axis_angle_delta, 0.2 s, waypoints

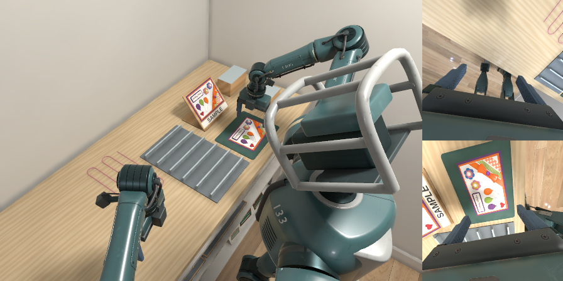R 263 -509 114, 0 1 -100, -96 28 0, 103. L 402 110 229, 0 0 -100, 0 -100 0, 110. Base. Camera 173 421 920, 18 -68 -71, -96 -29 2

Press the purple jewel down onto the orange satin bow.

right position: 0.2 0.3 0.3; rotation: 0.90 -0.41 0.18 0.2; gripper: 11.0
left position: 0.0 0.0 0.0
base: 0.0 0.0 0.0
